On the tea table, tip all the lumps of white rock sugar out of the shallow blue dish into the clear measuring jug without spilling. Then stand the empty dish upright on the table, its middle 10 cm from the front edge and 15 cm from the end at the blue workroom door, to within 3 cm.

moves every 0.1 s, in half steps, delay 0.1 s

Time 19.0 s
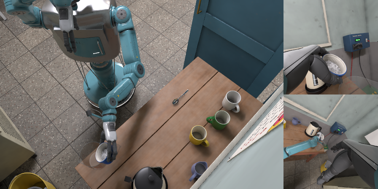C563 R426690412500600500499500400096t515488623i521606624m504606625e362674450 L451764311474566430447551568080t516500625i521404625m504405625e480772423

L483496504494500464500
L483496502494500464500
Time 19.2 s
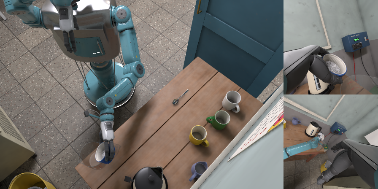C563 R426690412500600500499500400096t515488623i521606624m504606625e362674450 L450763312483568428455559566080t516500624i521404625m504405625e480771423

L483496502494500464500
L483498504496500464500
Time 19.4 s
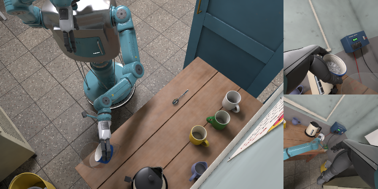C563 R426690412500600500499500400096t515488623i521606624m504606625e362674450 L448763312492568427463567565080t516500624i521404625m504405625e479771423

L483500504496500464500
L481500504494500464500
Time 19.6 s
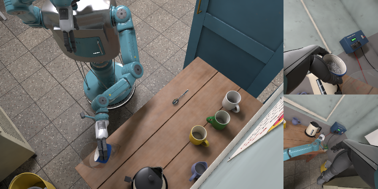C563 R426690412500600500499500400096t515488623i521606624m504606625e362674450 L447763312502567425473572564080t516500624i521404625m504405625e478770422

L481502504493500466500
L481502504495500468500
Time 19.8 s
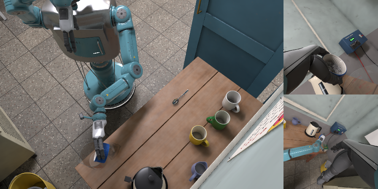C563 R426690412500600500499500400096t515488623i521606624m504606625e362674450 L445763312511564424483576562080t516500624i521405625m504405625e477770422

L483502502496500471500e497494495
L485502503496500472500e499494496
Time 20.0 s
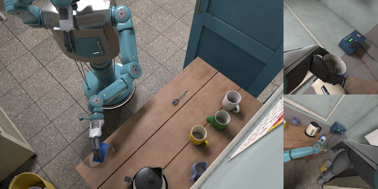C563 R426690412500600500499500400096t515488623i521606624m504606625e362674450 L443763313518561423492579561080t516500624i521405625m504405625e476770422

L487504503495500474500e497496497
L487504503495500476500t501459496
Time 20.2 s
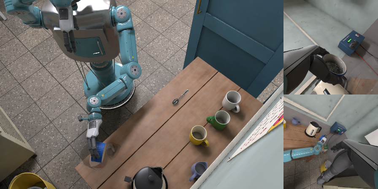C563 R426690412500600500499500400096t515488623i521606624m504606625e362675450 L442764313525558422500580560080t516500624i521405625m504405625e476770421

L487502503497500477500
L489502502497500479500
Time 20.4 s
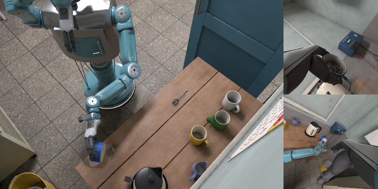C563 R426690412500600500499500400096t515488623i521606624m504606625e362674450 L441764313530554421508581558080t516500624i521405625m504405625e475769421

L489500502497500479500
L487500503497500479500
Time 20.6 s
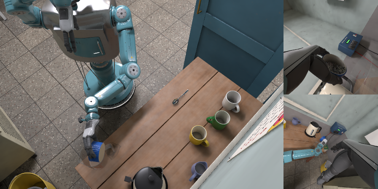C563 R426690412500600500499500400096t515488623i521606624m504606625e362674450 L440764313534550421514581557080t516500624i521405625m504405625e475769421

L487500503497500479500
L489502502497500479500
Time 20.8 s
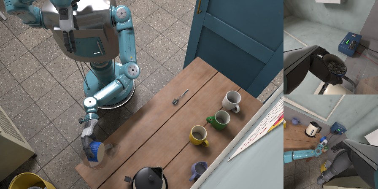C563 R426690412500600500499500400096t515488623i521606624m504606625e362675450 L439764313538546420521580556080t516500624i521405625m504405625e474769421

L489502502497500479500
L489502502497500477500
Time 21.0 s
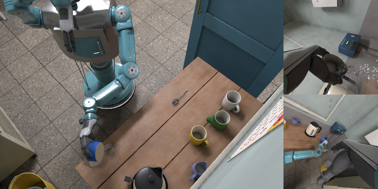C563 R426690412500600500499500400096t515488623i521606624m504606625e362675450 L437764313541542419527579555080t516500624i521405625m504405625e473769421

L487500503497500477500
L489500502497500479500
